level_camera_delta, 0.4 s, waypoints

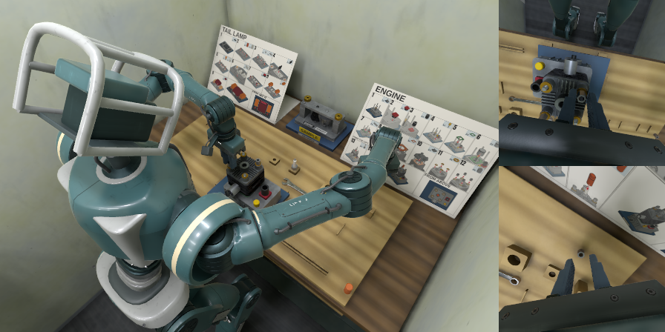R 348 876 635, 1 100 0, 100 -1 5, 27. L -111 743 639, 0 100 0, -72 0 69, 20. Base. Camera 947, -5 77 64, 100 7 0

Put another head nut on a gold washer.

R500500500 L500500500500386500500 B500500500
